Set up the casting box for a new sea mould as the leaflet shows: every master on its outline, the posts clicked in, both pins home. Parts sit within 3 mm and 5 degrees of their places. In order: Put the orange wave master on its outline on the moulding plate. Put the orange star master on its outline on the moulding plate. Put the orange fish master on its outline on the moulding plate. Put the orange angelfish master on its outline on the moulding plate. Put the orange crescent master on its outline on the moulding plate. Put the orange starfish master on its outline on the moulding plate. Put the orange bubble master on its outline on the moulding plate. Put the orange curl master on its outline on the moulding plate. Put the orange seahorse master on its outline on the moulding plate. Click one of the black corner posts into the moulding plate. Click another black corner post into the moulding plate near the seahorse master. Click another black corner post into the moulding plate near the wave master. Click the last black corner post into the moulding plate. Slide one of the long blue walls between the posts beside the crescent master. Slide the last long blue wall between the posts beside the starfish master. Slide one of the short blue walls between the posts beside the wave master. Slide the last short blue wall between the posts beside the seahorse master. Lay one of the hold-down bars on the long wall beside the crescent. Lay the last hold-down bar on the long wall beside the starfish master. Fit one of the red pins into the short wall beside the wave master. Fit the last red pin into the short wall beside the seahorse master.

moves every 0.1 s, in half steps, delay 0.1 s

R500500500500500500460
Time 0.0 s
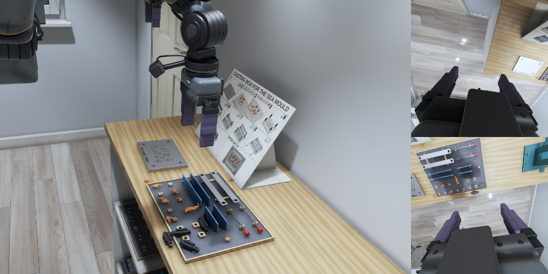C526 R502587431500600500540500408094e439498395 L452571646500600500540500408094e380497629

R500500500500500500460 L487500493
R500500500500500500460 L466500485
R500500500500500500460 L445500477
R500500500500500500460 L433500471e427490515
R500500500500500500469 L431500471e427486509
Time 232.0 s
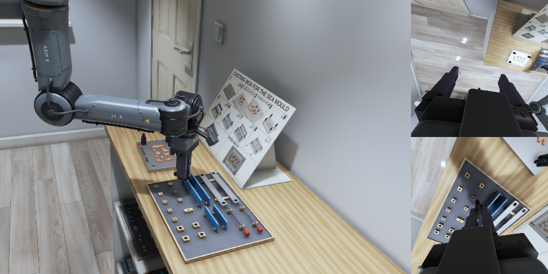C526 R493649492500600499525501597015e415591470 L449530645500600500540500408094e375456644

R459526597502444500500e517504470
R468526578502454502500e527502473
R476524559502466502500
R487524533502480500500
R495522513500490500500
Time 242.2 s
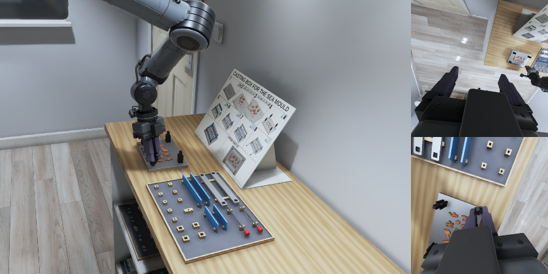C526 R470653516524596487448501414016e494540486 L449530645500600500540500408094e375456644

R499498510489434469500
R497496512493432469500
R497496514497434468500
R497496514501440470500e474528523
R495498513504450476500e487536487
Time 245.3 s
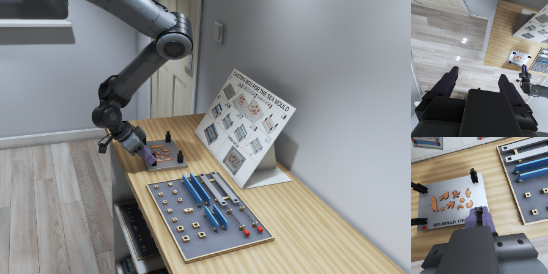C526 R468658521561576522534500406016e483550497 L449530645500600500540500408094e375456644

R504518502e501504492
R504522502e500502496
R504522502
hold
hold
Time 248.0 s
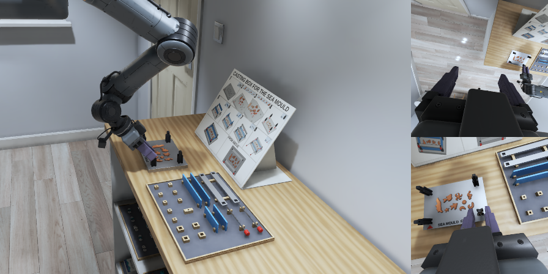C526 R468650521560577522533500406026e488553482 L449530645500600500540500408094e375457644

R516472482499520508500e490542382
R527486469497532512500e473548374
R530496463497534514500e463542395
R527500467499534514500e460536420
R527502471499534514500e442544421
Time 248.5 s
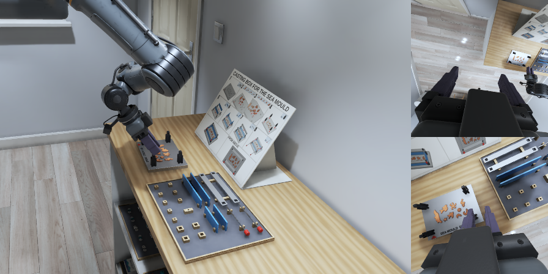C526 R474645515555583506510500401026e480565453 L449530645500600500540500408094e375457644

R525504467499530514500e437542428
R516502478e464522459
R506498495500504500500e491506489
hold
hold
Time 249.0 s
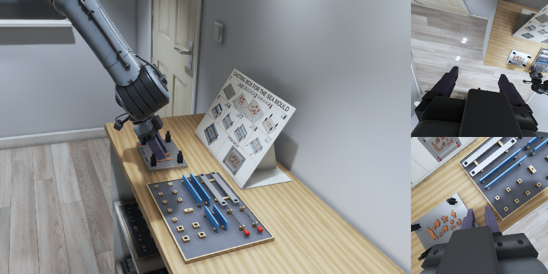C526 R478646510548587496493500400026e472571444 L449530645500600500540500408094e375456644

hold
hold
R504500498508514499500
R506500495516530500500
R507498493522538500500
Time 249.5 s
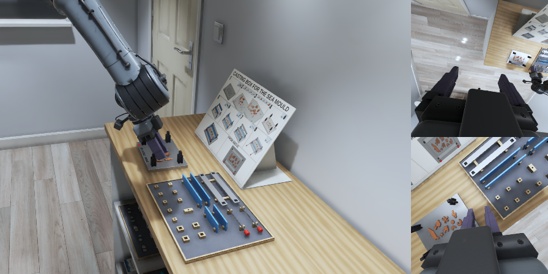C526 R479646509549587496485504401026e472570442 L449530645500600500540500408094e375456644

R507498491524542500500
R511498491526548499500
R509500491530552501500e495490466
R511498489532556501500e492490463
R513498487532560501500e486494463
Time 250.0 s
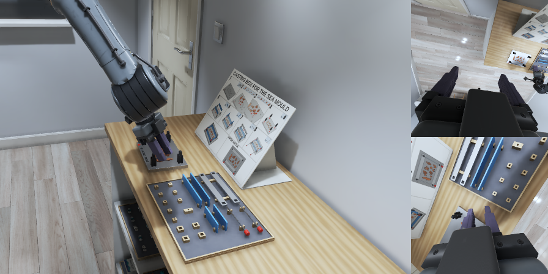C526 R481646507547588497444527422026e470568433 L449530645500600500540500408094e375457644

R511498489534564501500e482494466
R513498489534568503500e479500466
R515498486536570502500e469500467
R515498486536572502500e462506466
R515500484535574505500e455512470
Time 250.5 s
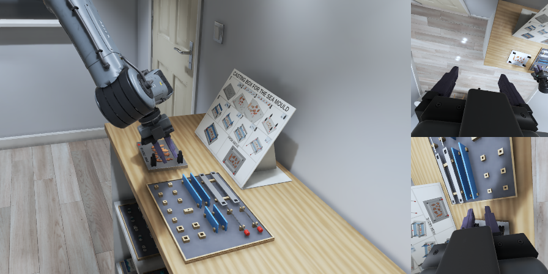C526 R485645503543590497411542484026e462569424 L449530645500600500540500408094e375457644

R515500486535576505500e447516477
R515500486533576505500
R515500484533578505500
R515502486531578505500
R515502486529578507500
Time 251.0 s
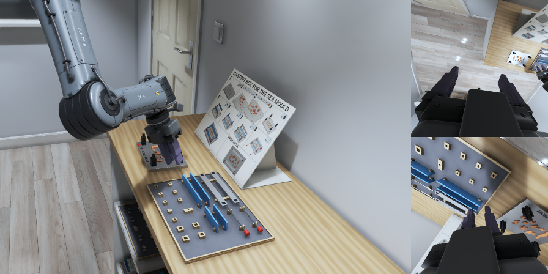C526 R489645499536593497427530561026e445576421 L449530645500600500540500408094e375457644

R515504486527578507500
R515504484525576508500
R517504484523574506500e422532544
R515504484521574508500e429530553
R515506484519572508500e442524560
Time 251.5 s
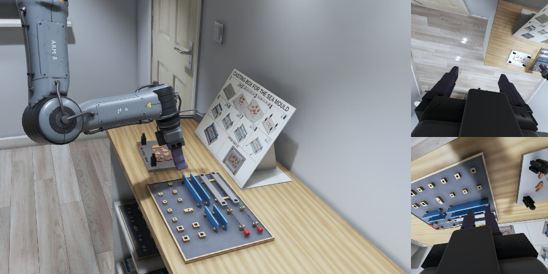C526 R493647495526597498488505599026e422586432 L449530645500600500540500408094e375457644

R517506488515568509500
R513506487513564509500
R515504488513562509500
R515506486509558509500
R513508489507554509500
